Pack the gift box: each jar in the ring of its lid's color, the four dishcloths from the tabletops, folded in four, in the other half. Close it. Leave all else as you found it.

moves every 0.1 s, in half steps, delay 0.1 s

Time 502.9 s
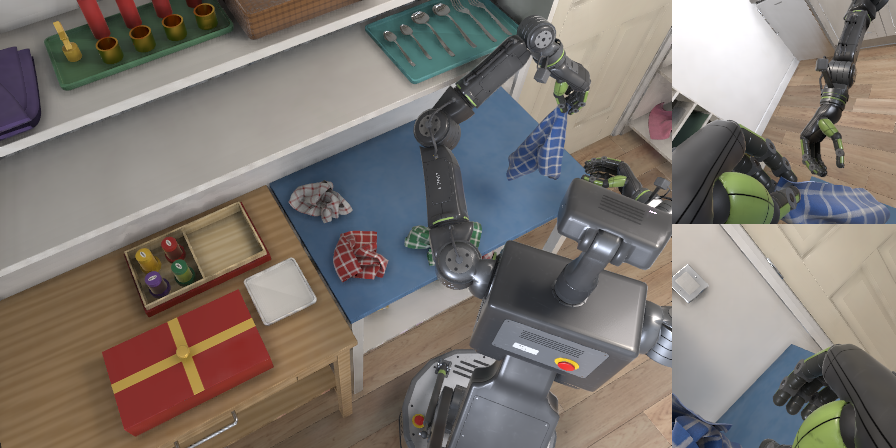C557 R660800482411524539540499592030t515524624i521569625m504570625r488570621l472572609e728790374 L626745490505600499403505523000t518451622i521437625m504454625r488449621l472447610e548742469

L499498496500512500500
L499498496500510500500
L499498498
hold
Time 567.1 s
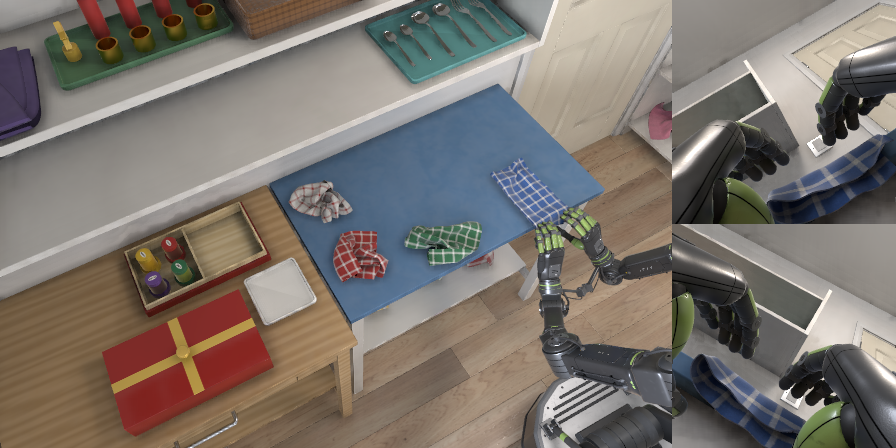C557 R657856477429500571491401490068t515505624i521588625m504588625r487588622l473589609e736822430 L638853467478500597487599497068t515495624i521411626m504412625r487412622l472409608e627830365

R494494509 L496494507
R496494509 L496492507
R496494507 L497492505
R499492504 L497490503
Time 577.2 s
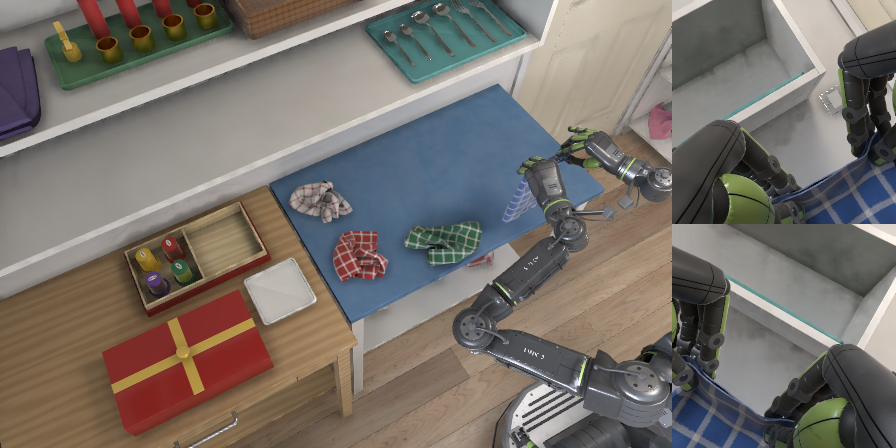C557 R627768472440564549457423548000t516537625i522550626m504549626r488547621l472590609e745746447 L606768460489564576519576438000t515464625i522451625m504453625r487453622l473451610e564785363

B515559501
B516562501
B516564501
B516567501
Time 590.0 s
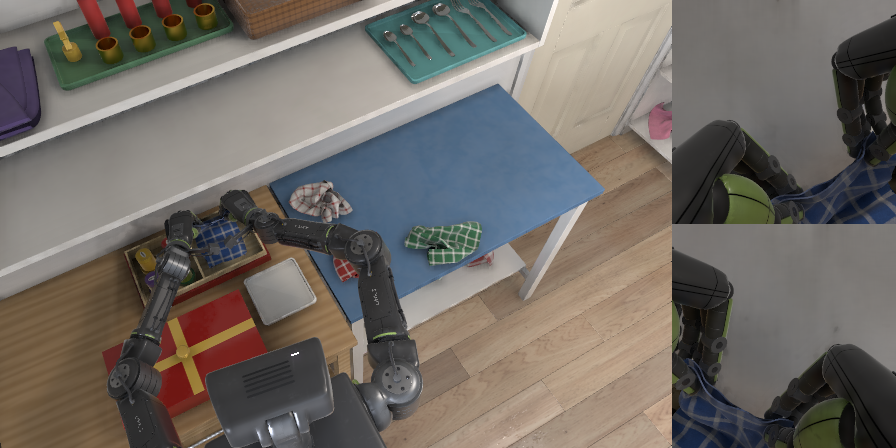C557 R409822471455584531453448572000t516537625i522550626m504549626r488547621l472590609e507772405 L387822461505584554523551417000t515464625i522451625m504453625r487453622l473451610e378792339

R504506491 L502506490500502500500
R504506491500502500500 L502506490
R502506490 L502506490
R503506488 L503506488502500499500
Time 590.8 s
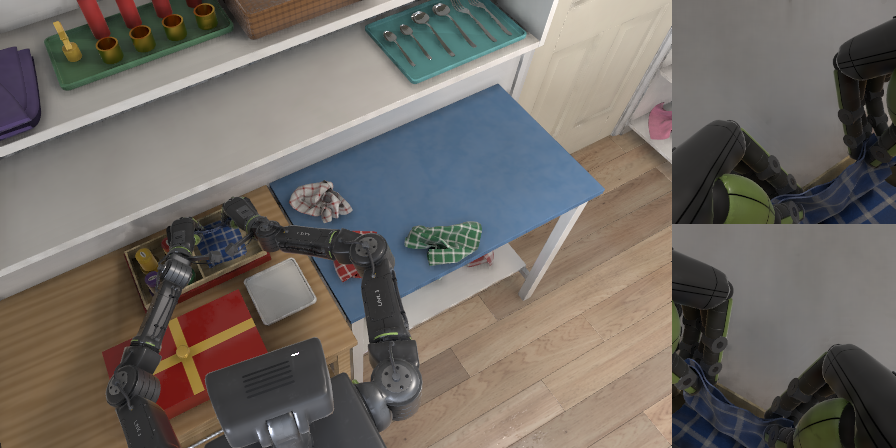C557 R410826468455584532454448572000t516537625i522550626m504549626r488547621l472590609e509776405 L388826458506584554522552417000t515464625i522451625m504453625r487453622l473451610e377796337

R505504489 L503504488
R503504488 L505504489
R503506488500502500500 L505504489
R503506488 L505506489502500500500
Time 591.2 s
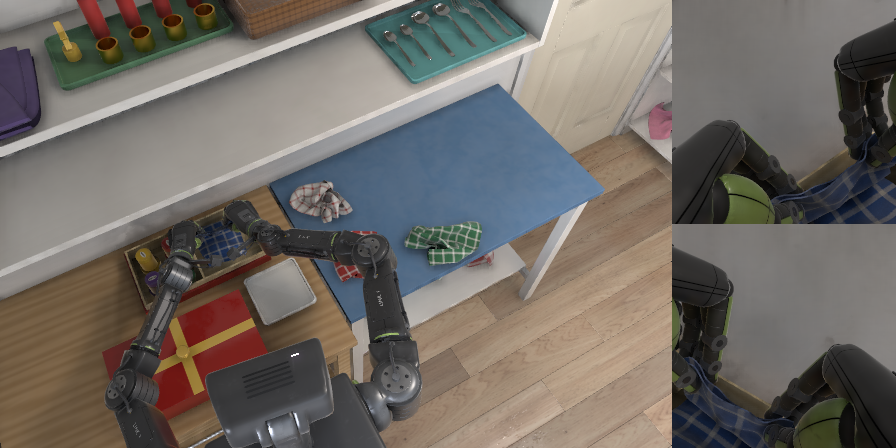C557 R411827466455584532454448572000t516537625i522550626m504549626r488547621l472590609e511776405 L388827457507584554522552417000t515464625i522451625m504453625r487453622l473451610e376797335

R505504489 L502506490
R504504491 L502504490
R504504491502500500500 L505504489
R505504489 L505504489
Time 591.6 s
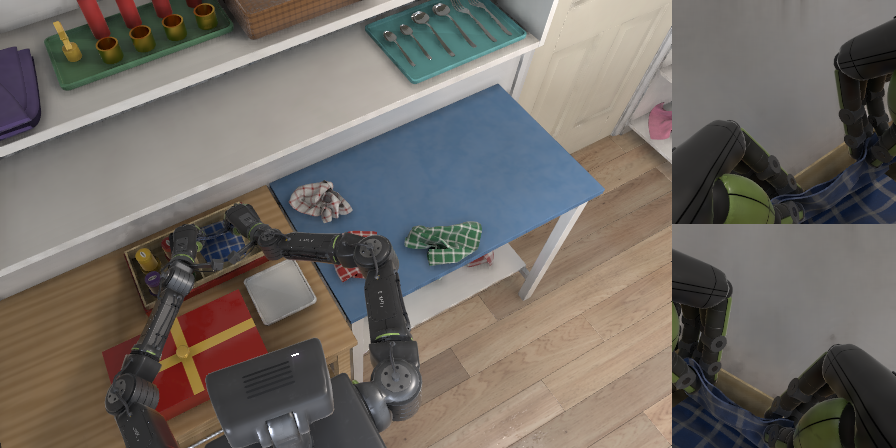C557 R411829464456584532454448572000t516537625i522550626m504549626r488547621l472590609e512778405 L389829455506583555522552418000t515464625i522451625m504453625r487453622l473451610e375800333

R505504489 L502504490500502500500
R503506488 L502504490
R503506488 L505506489
R502504490 L505506489
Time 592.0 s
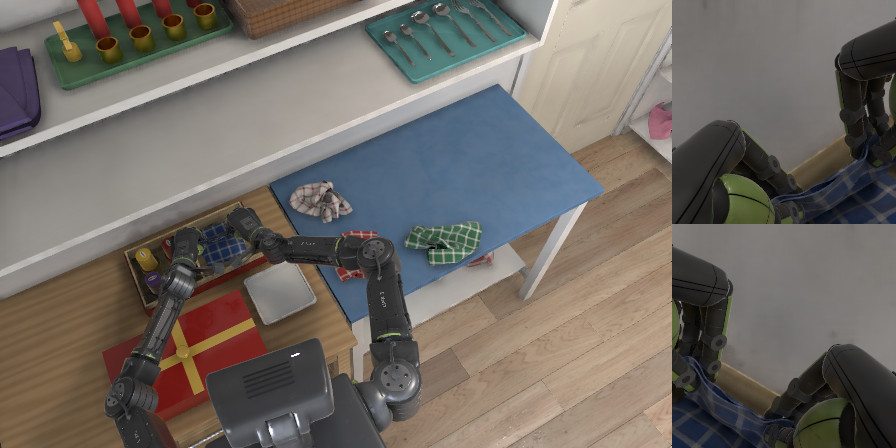C557 R412831462456583533454447572000t516537625i522550626m504549626r488547621l472590609e513780405 L389831453507583555521552417000t515464625i522451625m504453625r487453622l473451610e375801332

R504504491500502500500 L503506488502500500500
R504502493 L502502490
R501500494
hold
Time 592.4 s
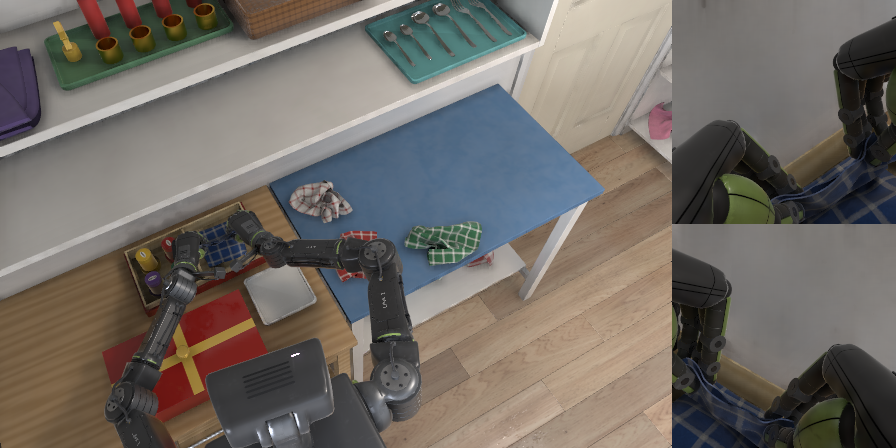C557 R413832461456583533455448572000t516537625i522550626m504549626r488547621l472590609e514781405 L390832451507583555521553418000t515464625i522451625m504453625r487453622l473451610e374804330

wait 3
Rt501516494l500499500 Lt501481494l499500500
R501498496t500509497i499498499m500502499r499506501l499497501 L501498496t501489496i499501499m500496500r500493500l498495500
R503498495t499496499i499511501m499511499r499512501l501488501 L503498495t500503498i499488501m500485501r499482502l498483501
Rt499488500i500517501m500516500r500522502l501484500 Lt500511499i500480501m500481500r500482500l499481501
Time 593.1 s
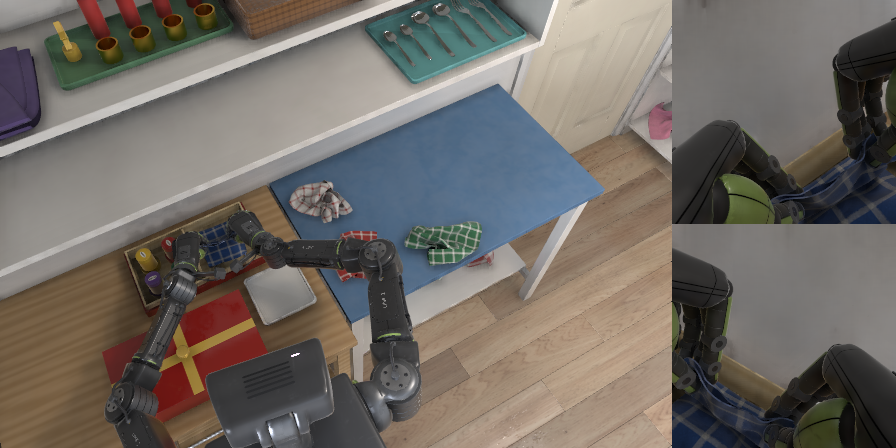C557 R413832460456583533455448572000t516538625i522551626m504550626r487550621l472588609e514781405 L390832451507583555521553418000t515464625i522450625m504451625r487450622l472448609e374804330

R503496497t500485500i499518499m500514499r500517500l501488500 Lt500514500i499481499l501485500
R501496494t500489500m500512500 L501496494m500489500r501492498
Ri499505499r500504499l500497500 Lt500504500i500496499m500495500r500495499l501496499
R501498496t500499500 L501498494r500496500l501497499
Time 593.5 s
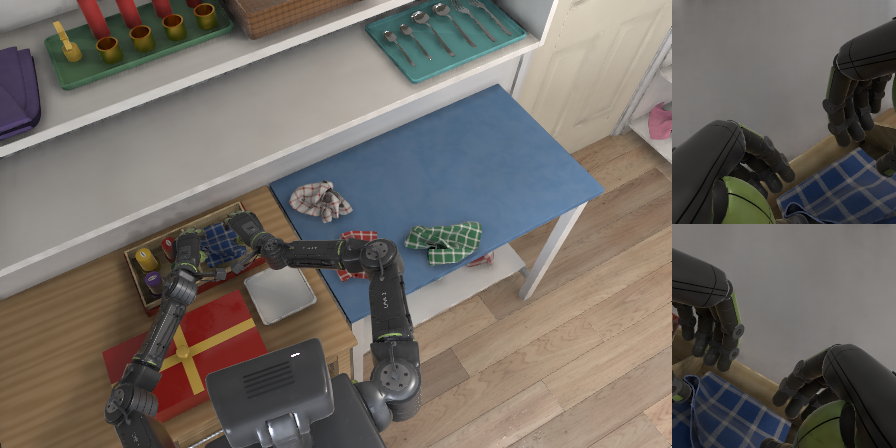C557 R413832460456583533455448572029t515524624i521569625m504567625r487569622l473574610e515781405 L391832450507583555521553418029t515476624i521431625m504432625r488433621l472431610e374804330

R501498496
R501498494 L501498496
L501496496
hold
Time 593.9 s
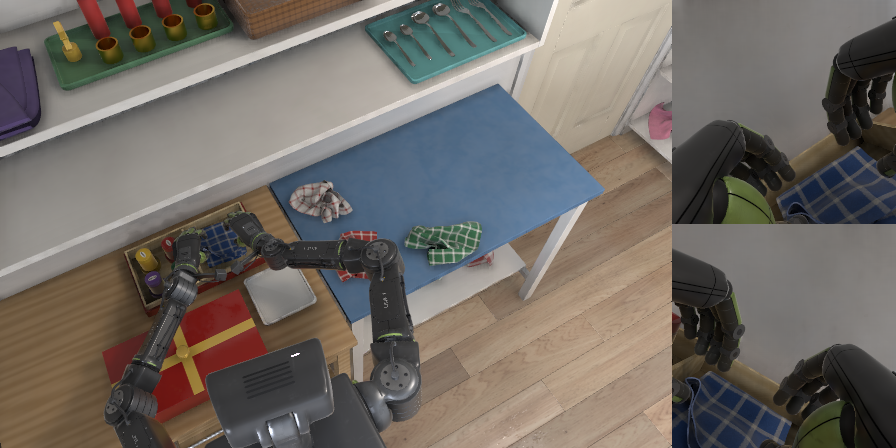C557 R413832459456583533455448572031t515524624i521569625m504569625r487570622l473572610e515781405 L391832450507583555521553418030t515476624i521431625m504431625r487430622l473428609e374804329

hold
hold
R507494489 L507494487498500500500e492492498
R513488480499498498500 L515490479496500499500
R518484475495498497500 L518484473494498499500
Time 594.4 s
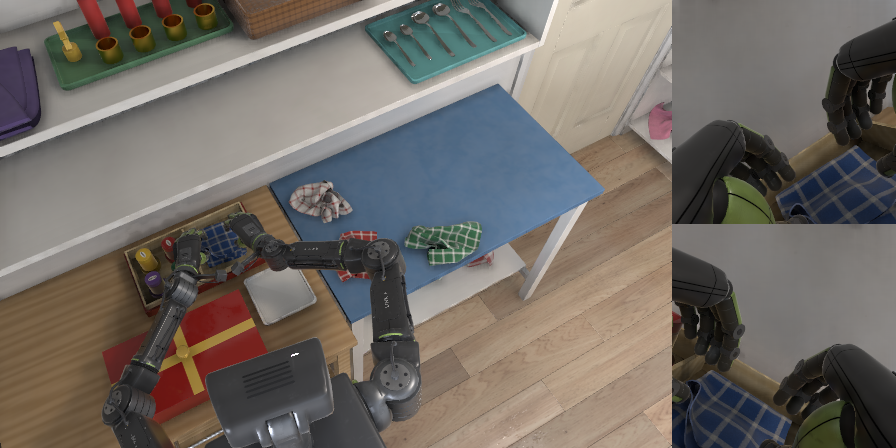C557 R414832458456584533455448572031t515524624i521569625m504569625r487570622l473572610e516781405 L392832449507584554521552417030t515476624i521431625m504431625r487430622l473428609e373804329

R520484476 L518484473495498497500
R518480475493498496500 L516480475493498496500
R515478479491498496500e516462504 L516478477493498496500
R513474480493498496500e512464503 L515474479492498498500
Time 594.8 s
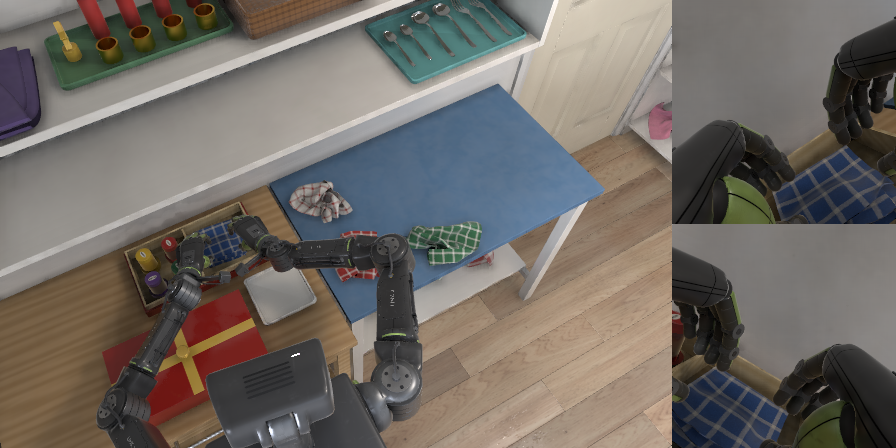C557 R418828453458586528453452574031t515524624i521569625m504569625r487570622l473572610e521777405 L396828443508586551523548415030t515476624i521431625m504431625r487430622l473428609e371804327

R515474481493498496500e510466502 L513474478493498496500
R512470482493496496500 L513468480493498496500
R510472484493496496500 L510470482493498496500
R507466487493498496500 L509466486492498498500
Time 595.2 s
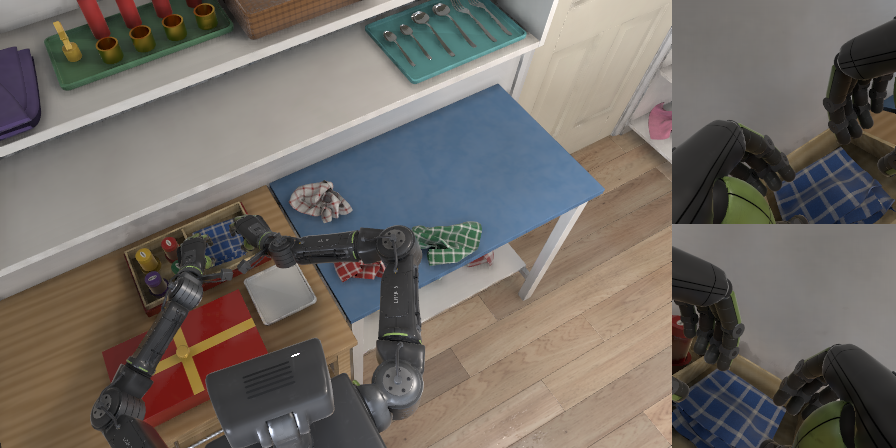C557 R421823449459588523450458576031t515524624i521569625m504569625r487570622l473572610e524769406 L399823439509588546526543413030t515476624i521431625m504431625r487430622l473428609e369801326

R507468487493498496500 L508468485492498498500
R507466487495498497500 L508466485493498496500
R507466487495498497500 L508468485493498496500
R509466488493496496500 L508468485495498497500
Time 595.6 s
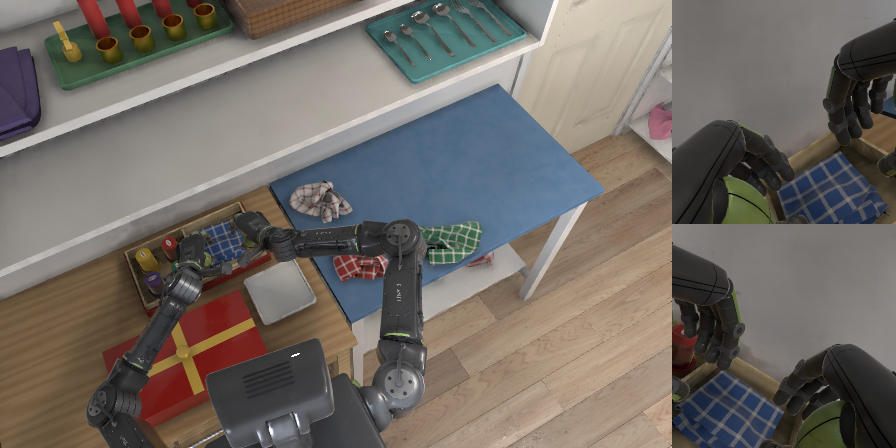C557 R422816447461590518448462577031t515524624i521569625m504569625r487570622l473572610e526762406 L400817436511590541528537412030t515476624i521431625m504431625r487430622l473428609e367797328

R507468487493496496500e503456495 L509466486495498497500
R507468487493498496500 L508466485493498496500
R507466487495498497500 L507466487493498496500
R507472489495498497500 L507472489494498499500
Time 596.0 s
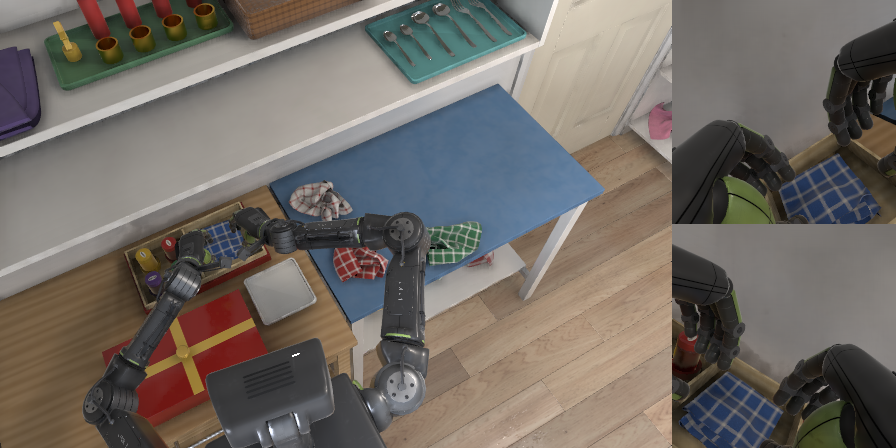C557 R424810445463592512446468578031t515524624i521569625m504569625r487570622l473572610e527753404 L402810434512592537531532410030t515476624i521431625m504431625r487430622l473428609e367794329

R504478493497498497500 L507480489496498499500e498482508
R501488494 L504486493
R501494496
hold
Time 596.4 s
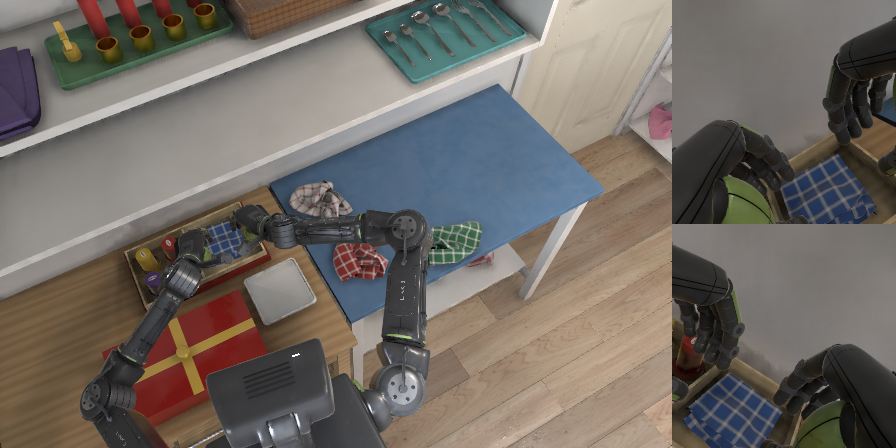C557 R425807443464593510444470578031t515524624i521569625m504569625r487570622l473572610e528749403 L403806432513593535532530410030t515476624i521431625m504431625r487430622l473428609e366791330

hold
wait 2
R505496487499500498500t500493500i500507500m500507500r501507500l500508500 L497496485498500501500t500508500i500493500m500492500r500492500l500493500
R514492475497500493500 L497494469493500503500
R521488462496500489500m500506500r500506500 L496488448489500504500l500494500
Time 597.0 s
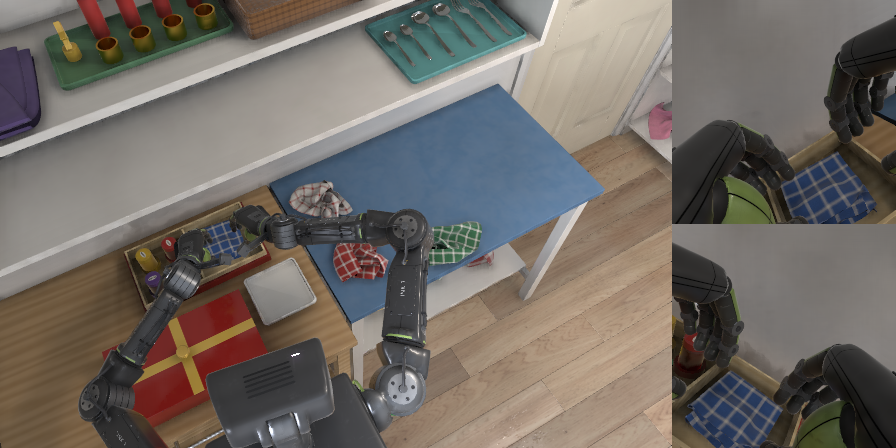C557 R425806443465593509444471578033t515523624i521571625m504571625r487571622l473573610e529749403 L403806431512593534532529410032t515477624i521430625m504429625r487429622l473427609e366790330

R528488449497500485500e515468489 L495486431487500505500m500498500
R532486442496500483500i500501500m500501500e513464487 L493486422484500507500
R534486440496500483500e513466487 L494486421484500507500
R534486440496500483500e513468487 L492486420482500506500
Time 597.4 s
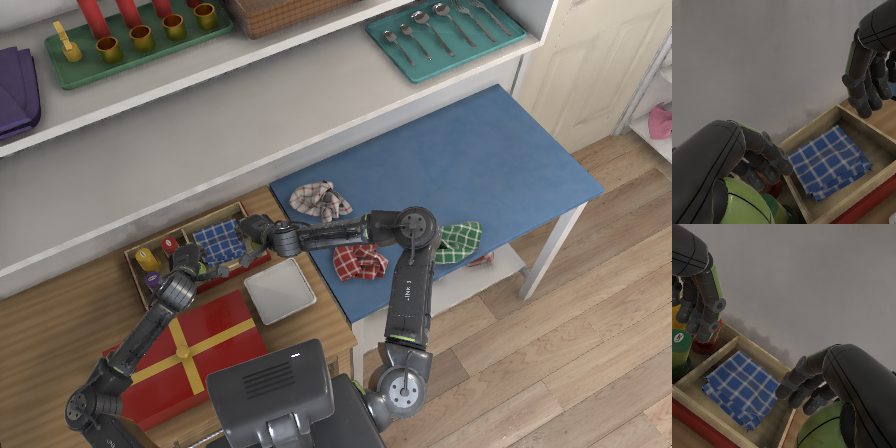C557 R432804432475597507442480579045t515517624i521577625m504577625r487577622l473580610e532743401 L402804416508597524531521407045t515483624i521424625m504423625r487422622l473421609e361788325

R534486440496500483500e511470486 L492486420482500506500
R534488442494500482500e509472486 L494488421482500506500
R533486444494500482500e508472485 L493488422482500506500
R531486446495500485500e507474487 L494486427485500505500
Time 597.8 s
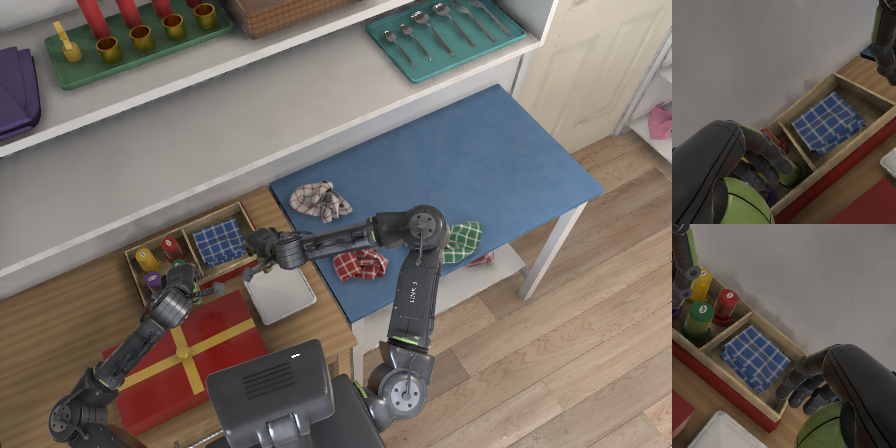C557 R440801419487599503440490579045t515517624i521577625m504577625r487577622l473580610e535736398 L401801399504599513530511405045t515484624i521424625m504423625r487422622l473421609e356785320

R527488453497500485500e504480491 L496488436485500505500
R524490460497500487500e502482490 L496490446487500503500
R518494467496498491500e500484492 L498492456489500504500
R514494476497500493500 L497494469
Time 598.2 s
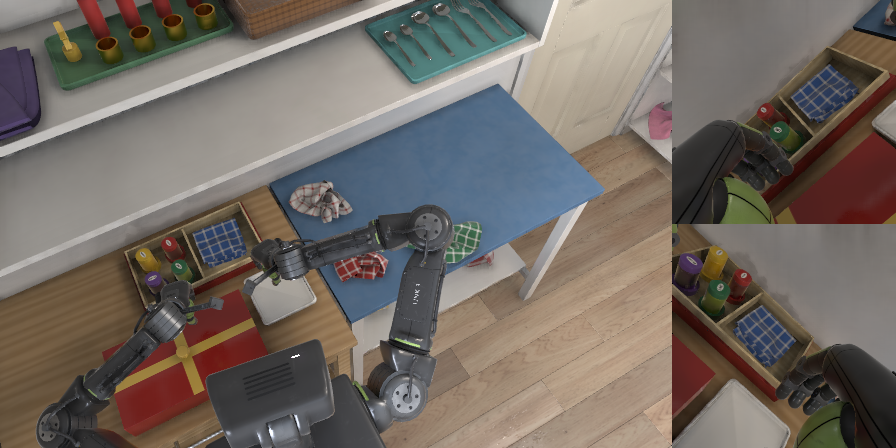C557 R446799410497600501439497579045t515517624i521577625m504577625r487577622l473580610e537731395 L399799385501600503530503405045t515483624i521424625m504423625r487422622l473421609e352782315

R510494484499500496500 L499494477496500501500
R504496491
hold
L500498498
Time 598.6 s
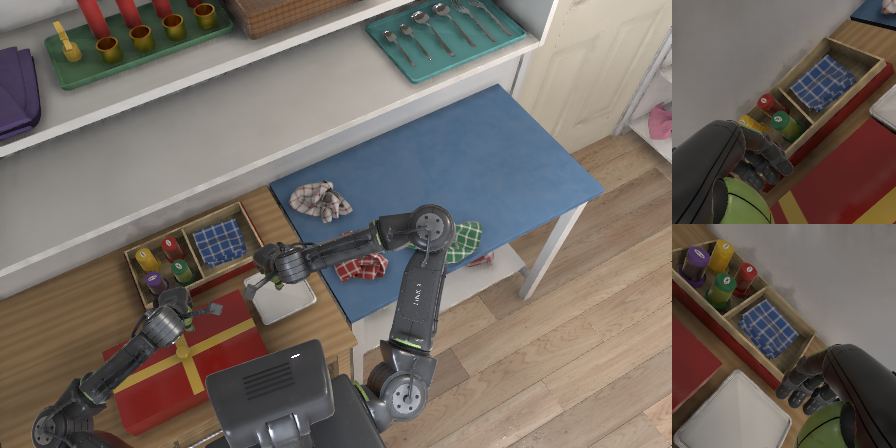C557 R448799407500600500439500579045t515517624i521577625m504577625r487577622l473580610e537730394 L399799382500600501530500405045t515483624i521424625m504423625r487422622l473421609e351780314

hold
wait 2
B499497500
B496487500
B492474501
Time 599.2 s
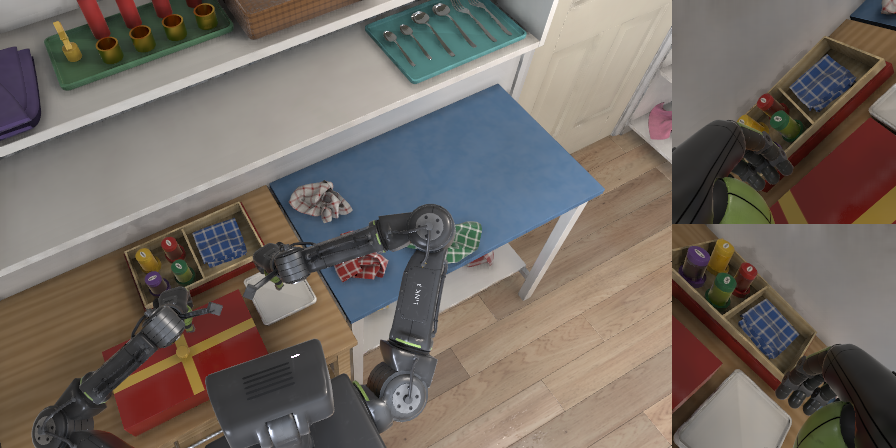C557 R448799407500600500439500579045t515517624i521577625m504577625r487577622l473580610e537730395 L399799382501600500530500405045t515483624i521424625m504423625r487422622l473421609e352780314

R513498499500500500500 L512496501500500502500 B488461501
L514496501 B485451501
R510498500 B483445501
B482444501
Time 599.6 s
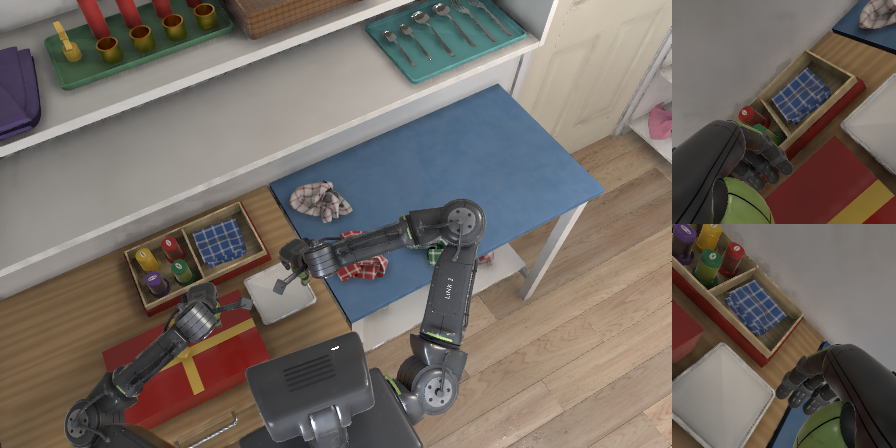C557 R467799410500600500439500579045t515517624i521577625m504577625r487577622l473580610e554730397 L418799385500600500531500405045t515483624i521424625m504423625r487422622l473421609e368780317

B483447501
B486454501
B489464501
B493477501
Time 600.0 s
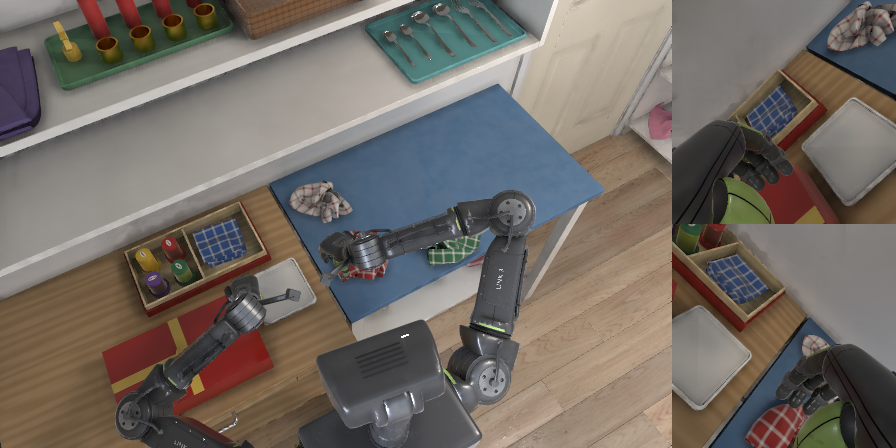C557 R489799414500600500439500579045t515517624i521577625m504577625r487577622l473580610e575729402 L441799388500600500531500405045t515483624i521424625m504423625r487422622l473421609e390780320

B497489500
B499494500
B500490500
B500482500
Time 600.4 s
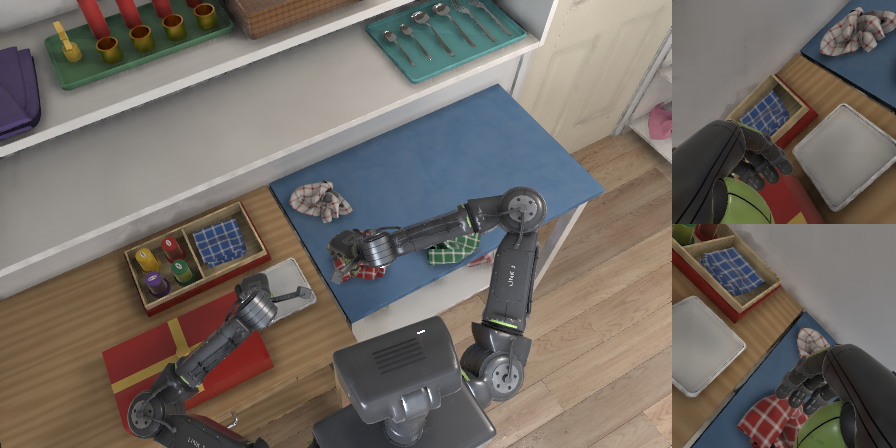C557 R493799415500600500438500579045t515517624i521577625m504577625r487577622l473580610e582729403 L444799389500600500531500405045t515483624i521424625m504423625r487422622l473421609e397780321

B499473500
B499465500
B499458500
B499451500
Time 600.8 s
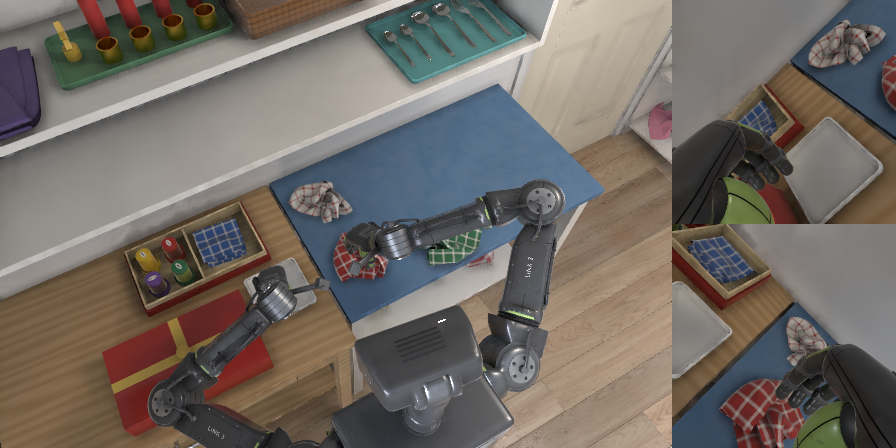C557 R505799421500600500439500579045t515517624i521577625m504577625r487577622l473580610e592730408 L456799395500600500531500405045t515484624i521424625m504423625r487422622l473421609e407780327

B499447501
B499443501
B498439500
B498437500
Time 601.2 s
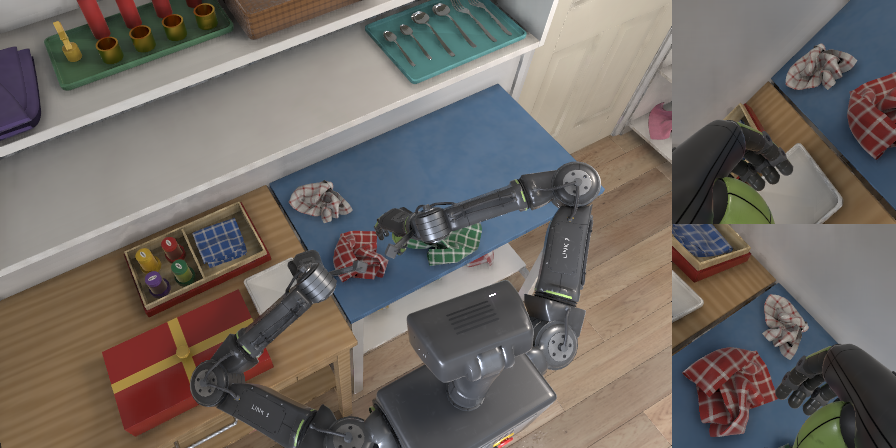C557 R525799431500600500438500579045t515517624i521577625m504577625r487577622l473580610e612729418 L477799405500600500531500405045t515483624i521424625m504423625r487422622l473421609e427780336

B499435500
B499433500
B499434500
B498436501
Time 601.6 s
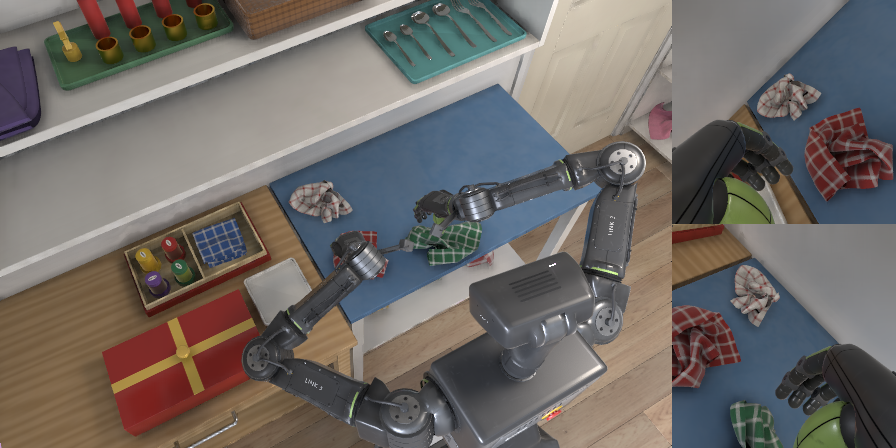C557 R548799442500600500438500579045t515517624i521577625m504577625r487577622l473580610e637729430 L499799416500600500531500405045t515484624i521424625m504423625r487422622l473421609e452780348

B498440501
B499443500
B499447500
B499451500
